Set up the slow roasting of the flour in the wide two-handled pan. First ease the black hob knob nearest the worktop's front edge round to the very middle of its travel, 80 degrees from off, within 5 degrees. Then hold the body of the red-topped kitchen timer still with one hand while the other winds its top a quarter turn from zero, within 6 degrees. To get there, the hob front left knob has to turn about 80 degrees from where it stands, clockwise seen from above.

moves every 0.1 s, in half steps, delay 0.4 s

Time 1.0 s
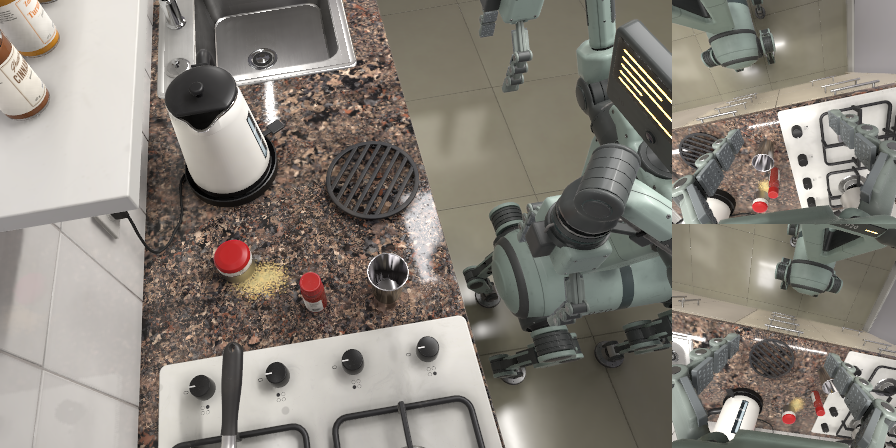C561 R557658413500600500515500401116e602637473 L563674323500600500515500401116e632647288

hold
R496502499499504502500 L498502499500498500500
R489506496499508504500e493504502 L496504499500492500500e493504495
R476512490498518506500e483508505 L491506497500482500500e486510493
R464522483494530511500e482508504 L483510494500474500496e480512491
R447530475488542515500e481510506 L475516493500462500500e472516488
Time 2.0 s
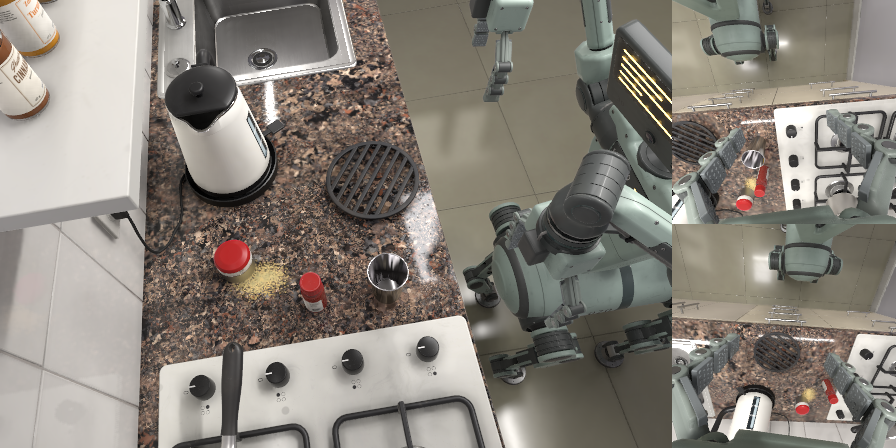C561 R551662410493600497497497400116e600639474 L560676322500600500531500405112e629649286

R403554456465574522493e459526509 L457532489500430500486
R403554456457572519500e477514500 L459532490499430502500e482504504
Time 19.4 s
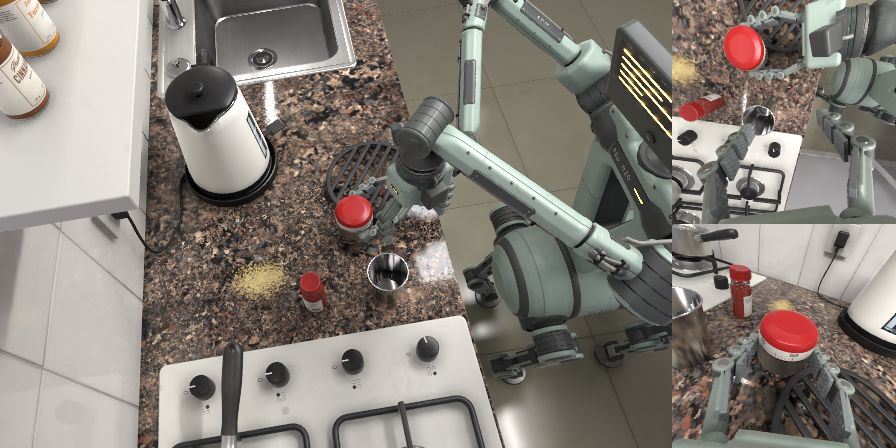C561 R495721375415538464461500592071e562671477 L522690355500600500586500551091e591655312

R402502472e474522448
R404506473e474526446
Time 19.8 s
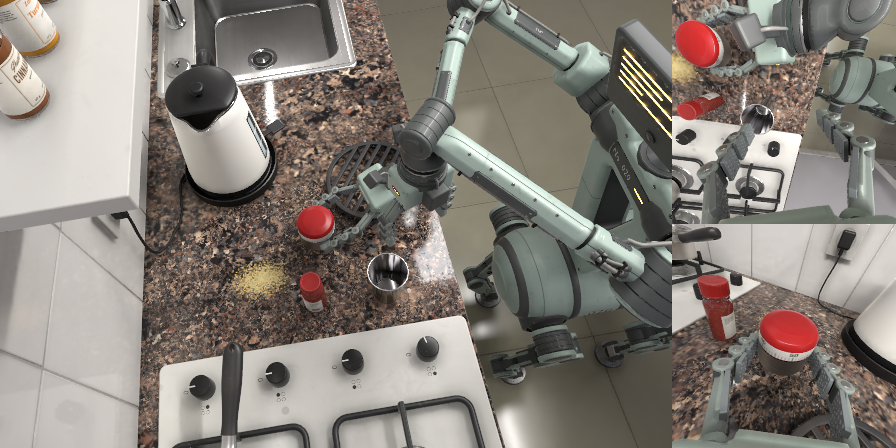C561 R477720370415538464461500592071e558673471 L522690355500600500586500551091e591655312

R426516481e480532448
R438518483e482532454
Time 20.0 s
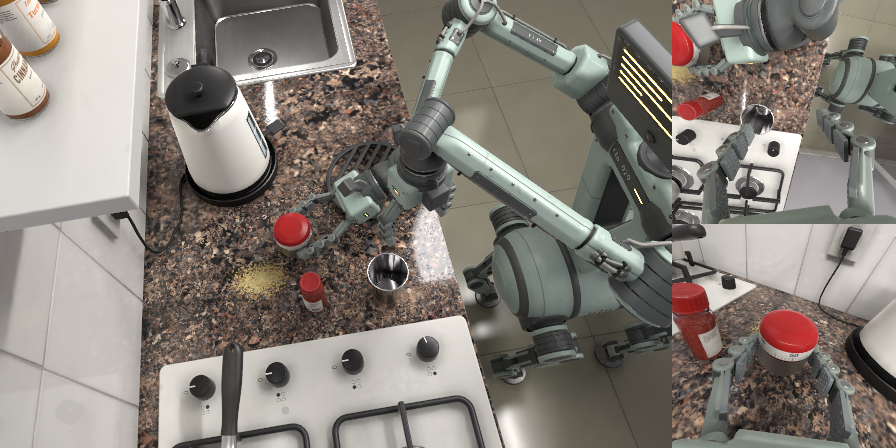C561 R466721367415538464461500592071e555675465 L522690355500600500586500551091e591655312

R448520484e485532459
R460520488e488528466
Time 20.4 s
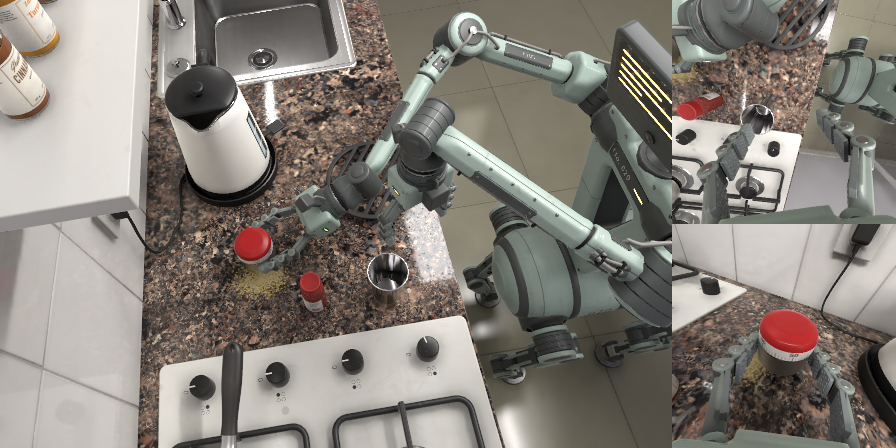C561 R446725361415538464461500592071e549683450 L522690355500600500586500551091e591655312

R488510498
R494504498
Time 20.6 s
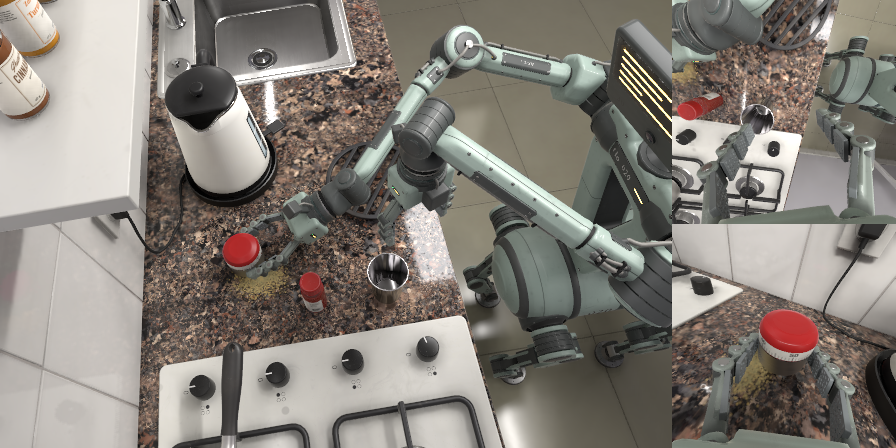C561 R443727360415538464461500592071e548685447 L522690355500600500586500551091e591655312

hold
hold
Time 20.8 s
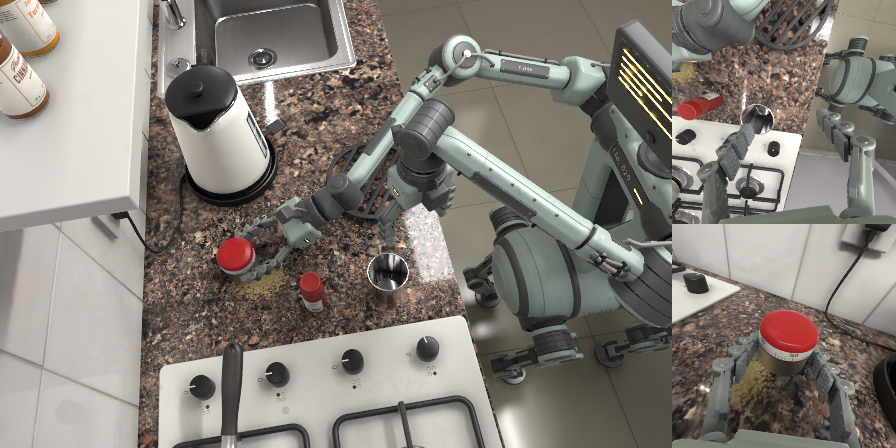C561 R439730359415538464461500592071e547689443 L522690355500600500586500551091e591655312

hold
R500500500500500500524
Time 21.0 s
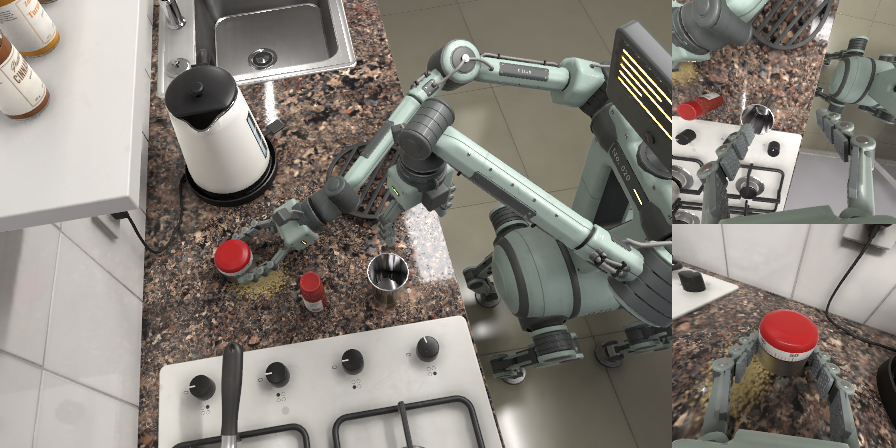C561 R438731359415538464461500592071e547690443 L522690355500600500586500551091e591655312

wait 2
R502498501
hold
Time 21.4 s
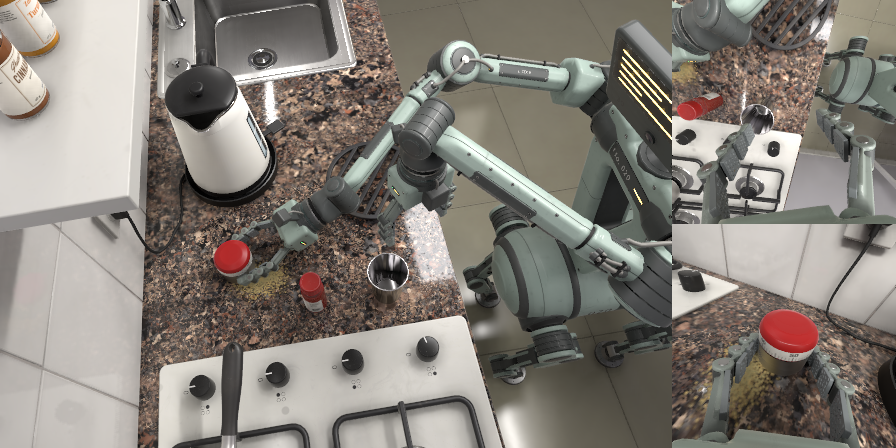C561 R438731359415538464461500592071e547690443 L522690355500600500586500551091e591655312

hold
hold
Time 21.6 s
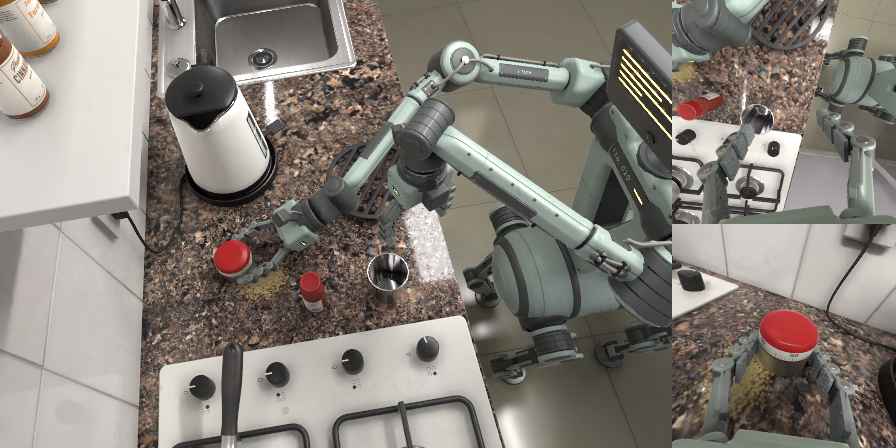C561 R438731359415538464461500592071e547690442 L522690355500600500586500551091e591655312

hold
R506496502
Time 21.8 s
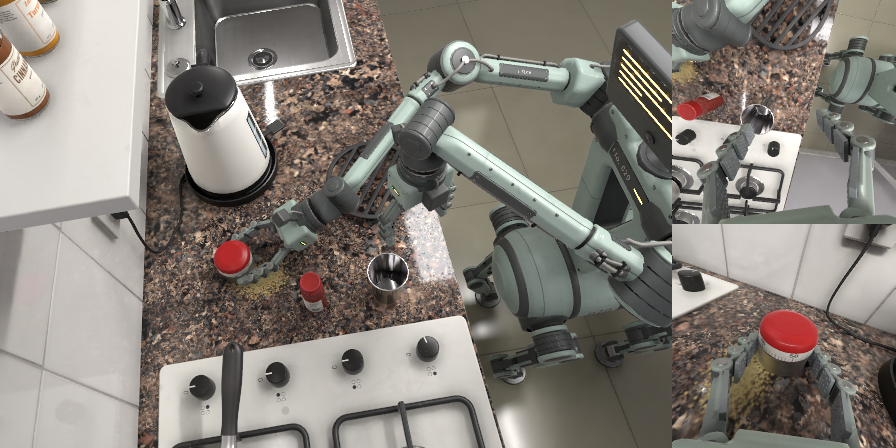C561 R438731359415538464461500592076e547690443 L522690355500600500586500551091e591655312

R514490507
R531478513
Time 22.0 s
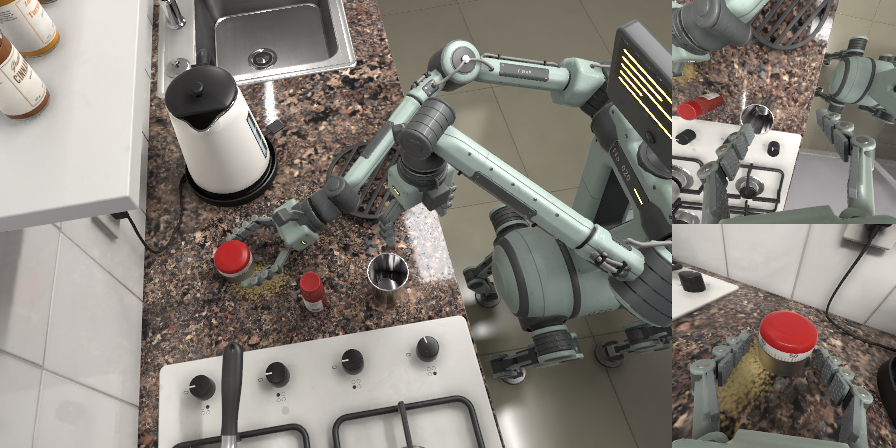C561 R438730359415538464461500592095e547690443 L522690355500600500586500551091e591655312

R550466522
R559452525e522448552
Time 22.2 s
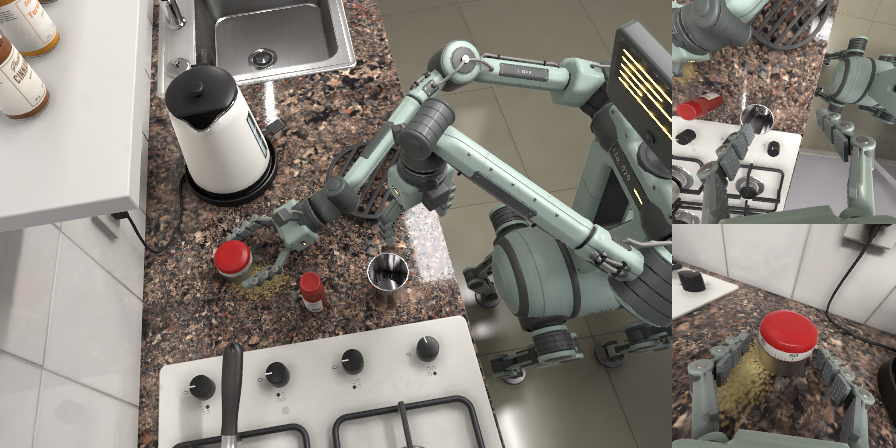C561 R438731359415538464461500592095e547690443 L522690355500600500586500551091e591655312

R559446525
R548452519
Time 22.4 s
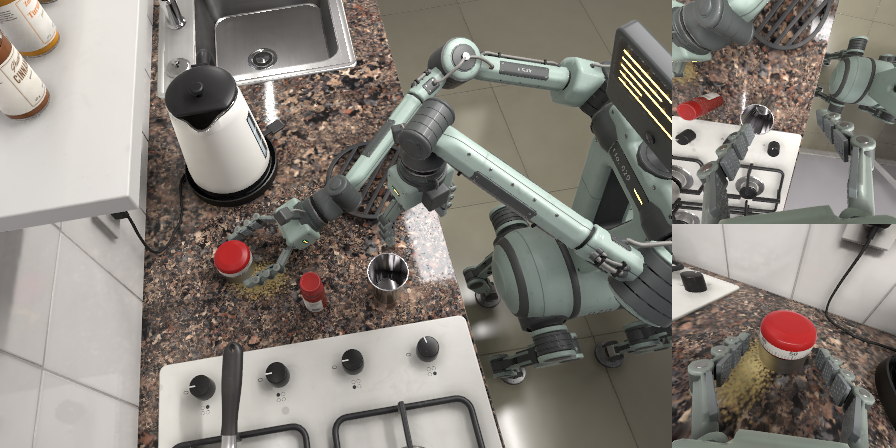C561 R441729360415538464461500592095e548687447 L522690355500600500586500551091e591655312

R531468513
R516482508
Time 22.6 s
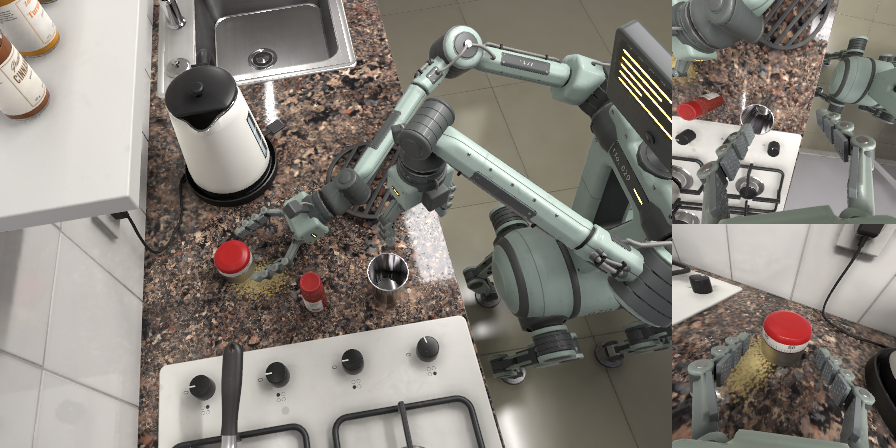C561 R447725363415537464461500592095e550682453 L522690355500600500586500551091e591655312

hold
hold
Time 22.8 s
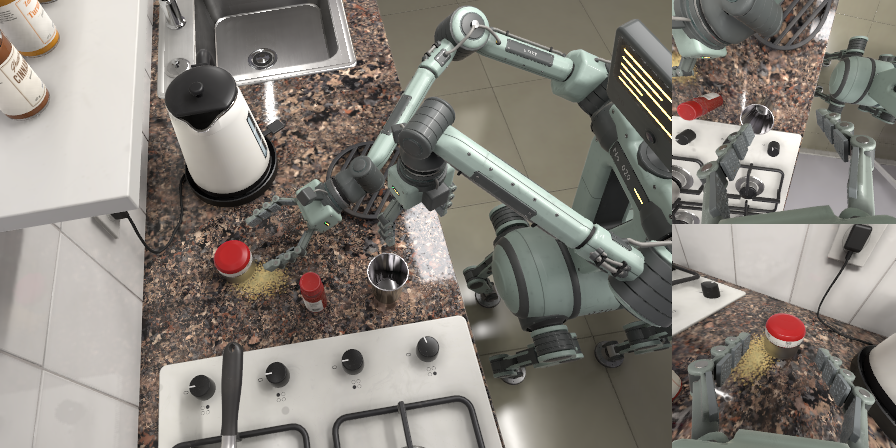C561 R452720365415537464461500592095e552679456 L522690355500600500586500551091e591655312

hold
hold
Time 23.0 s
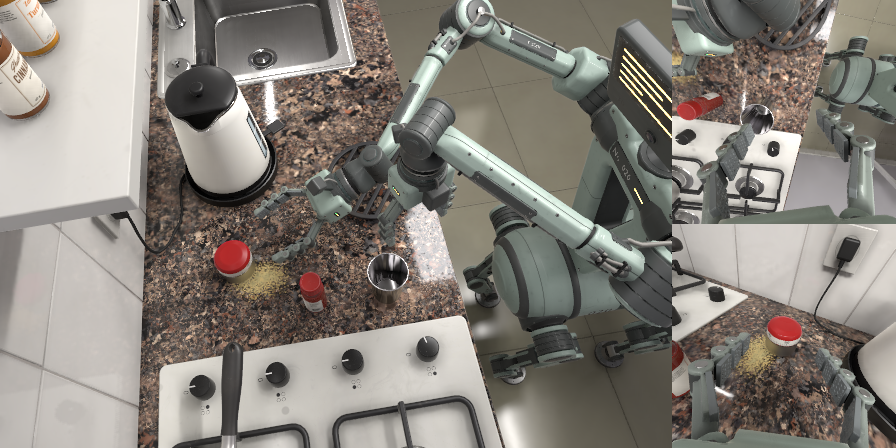C561 R456716366415537464461500592095e553676459 L522690355500600500586500551091e591655312

hold
R500502500
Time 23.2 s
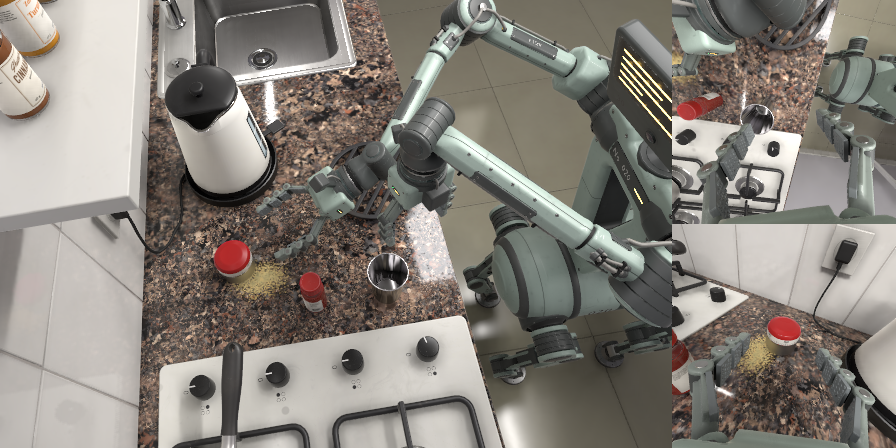C561 R457715367415538464461500592095e554675459 L522690355500600500586500551091e591655312

hold
hold
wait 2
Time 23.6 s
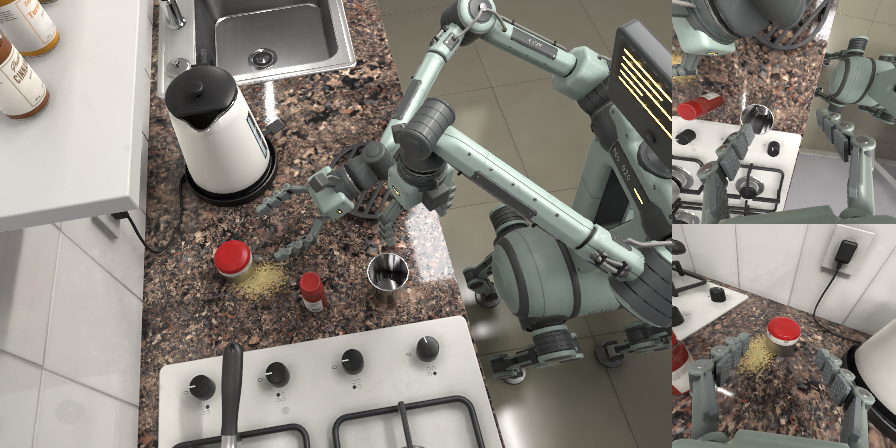C561 R457715367415538464461500592095e554675459 L522690355500600500586500551091e591655312

hold
hold
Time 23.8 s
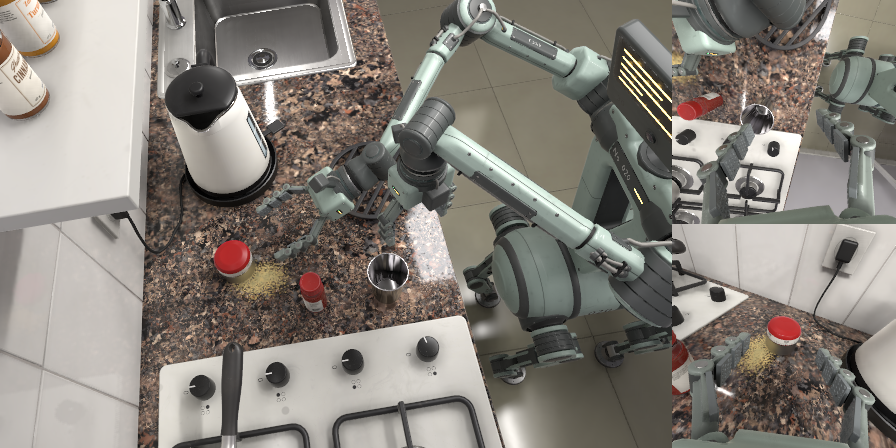C561 R457715367415538464461500592095e554676459 L522690355500600500586500551091e591655312

hold
hold
